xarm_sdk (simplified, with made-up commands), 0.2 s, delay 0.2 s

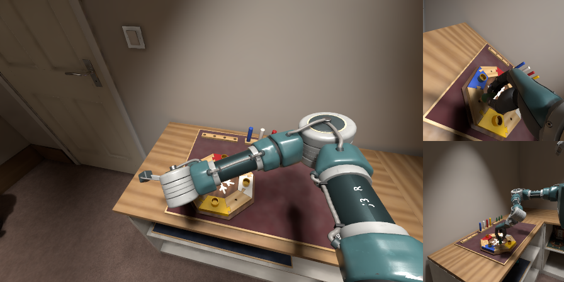R 441 72 110, 9 -4 -99, 98 -17 10, 8, tips 15 34 124, 24 56 125, 7 58 125, -10 42 56, -22 42 51. Base. Camera 135 3 610, 72 4 -70, 5 -100 0
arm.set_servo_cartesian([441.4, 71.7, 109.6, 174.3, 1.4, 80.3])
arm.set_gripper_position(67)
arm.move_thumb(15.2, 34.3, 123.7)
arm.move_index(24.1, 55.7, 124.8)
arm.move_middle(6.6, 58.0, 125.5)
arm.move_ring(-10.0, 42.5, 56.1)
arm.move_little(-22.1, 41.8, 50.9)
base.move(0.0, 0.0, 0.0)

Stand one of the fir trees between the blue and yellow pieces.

arm.set_servo_cartesian([440.8, 69.6, 100.2, 174.6, 2.0, 80.3])
arm.set_gripper_position(0)
arm.move_thumb(15.4, 43.3, 120.9)
arm.move_index(23.2, 52.0, 123.5)
arm.move_middle(6.1, 50.9, 122.4)
arm.move_ring(-10.1, 42.6, 56.0)
arm.move_little(-21.7, 41.9, 50.9)
base.move(0.0, 0.1, 0.0)
